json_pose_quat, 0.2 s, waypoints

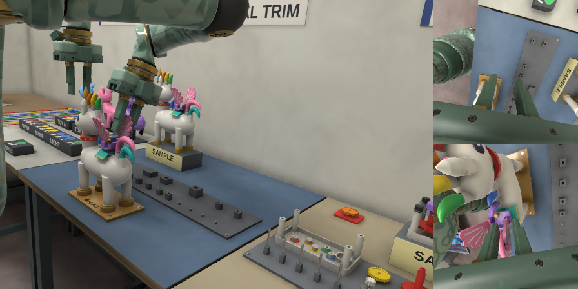R 393 -42 183, -36 1 -93, 93 -7 -36, 22. L 422 188 241, 0 0 -100, 100 -7 0, 30. Base. Camera -50 -652 355, 77 59 -25, 62 -78 8
{"right": {"position": [0.393, -0.042, 0.183], "rotation": [0.129, -0.719, -0.671, 0.127], "gripper": 0.022}, "left": {"position": [0.422, 0.188, 0.241], "rotation": [0.002, -0.730, -0.684, -0.001], "gripper": 0.030}, "base": [0.000, 0.000, 0.000]}

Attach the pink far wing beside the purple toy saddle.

{"right": {"position": [0.399, -0.042, 0.199]}}
